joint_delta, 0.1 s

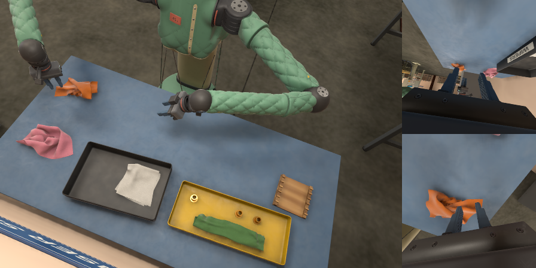R joints 109 69 -108 114 -84 87 3, 683 -409 106, 0 1 -100, 66 -75 -1, 29. L joints 84 60 -79 125 111 -51 -30, 636 101 166, 5 -75 -66, 100 4 3, 45. Torso joints 545. Base. Camera 1150 373 1089, -45 -8 -89, -35 93 9

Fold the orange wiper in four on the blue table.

R488526500502487497412500 L483504512508526518484500 B500500500
